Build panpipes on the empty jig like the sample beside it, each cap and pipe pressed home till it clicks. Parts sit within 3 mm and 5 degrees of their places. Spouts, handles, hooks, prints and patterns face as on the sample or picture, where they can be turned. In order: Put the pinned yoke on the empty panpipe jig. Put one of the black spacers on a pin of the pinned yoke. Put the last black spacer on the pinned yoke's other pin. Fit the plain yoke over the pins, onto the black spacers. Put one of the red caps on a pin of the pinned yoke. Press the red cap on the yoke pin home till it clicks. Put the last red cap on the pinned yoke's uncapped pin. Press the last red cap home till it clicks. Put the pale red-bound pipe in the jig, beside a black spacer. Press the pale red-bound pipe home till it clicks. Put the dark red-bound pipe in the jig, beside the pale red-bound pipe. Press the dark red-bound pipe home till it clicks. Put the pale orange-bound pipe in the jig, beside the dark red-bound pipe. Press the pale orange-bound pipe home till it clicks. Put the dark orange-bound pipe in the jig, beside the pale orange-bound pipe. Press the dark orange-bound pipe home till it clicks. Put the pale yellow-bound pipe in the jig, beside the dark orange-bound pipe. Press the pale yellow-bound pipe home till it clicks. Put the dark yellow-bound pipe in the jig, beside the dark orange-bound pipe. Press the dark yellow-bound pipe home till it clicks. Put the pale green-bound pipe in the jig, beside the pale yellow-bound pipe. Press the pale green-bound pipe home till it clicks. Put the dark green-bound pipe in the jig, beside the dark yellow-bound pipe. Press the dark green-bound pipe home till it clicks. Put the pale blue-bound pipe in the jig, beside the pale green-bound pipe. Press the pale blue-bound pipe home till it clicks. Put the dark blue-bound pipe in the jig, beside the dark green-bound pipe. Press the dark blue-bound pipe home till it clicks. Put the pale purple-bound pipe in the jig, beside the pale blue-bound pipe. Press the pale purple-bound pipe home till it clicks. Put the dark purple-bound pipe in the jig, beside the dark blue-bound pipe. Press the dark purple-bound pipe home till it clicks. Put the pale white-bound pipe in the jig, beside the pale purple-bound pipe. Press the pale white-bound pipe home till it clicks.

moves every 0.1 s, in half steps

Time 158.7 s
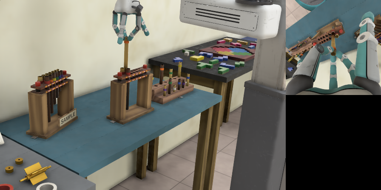C520 R490576601500600500412499548010t500488646i600468640m508511646r492511646l400468640e541432567

R502516500
R504540501
R504568499
R504584499
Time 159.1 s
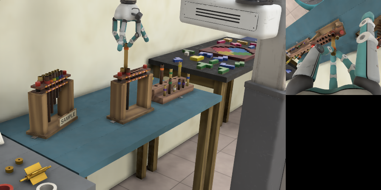C520 R490585601500600500412500548010t500488646i600468640m508511646r492511646l400468640e537437570

R504580499
R502564498
R502546498
R504532499t500509495i499500500m493493495r506492495
